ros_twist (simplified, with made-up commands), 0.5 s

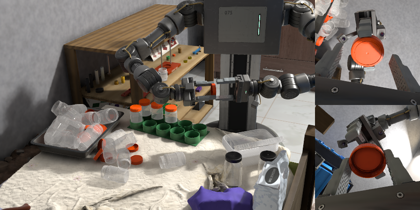R 494 -107 267, -24 97 0, -80 -20 57, 55. L 488 -80 268, 24 -97 0, 27 6 96, 76. Base. Camera 1963 1 923, -88 -20 -44, -20 98 -5

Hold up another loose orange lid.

right_twist: {linear: {x: -0.003, y: 0.011, z: 0.000}, angular: {x: 0.00, y: -0.01, z: 0.01}}
right_gripper: {position: 0.045}
left_twist: {linear: {x: 0.003, y: -0.016, z: 0.000}, angular: {x: 0.00, y: 0.00, z: 0.00}}
left_gripper: {position: 0.038}
cmd_vel: {linear: {x: 0.000, y: 0.000}, angular: {z: 0.000}}
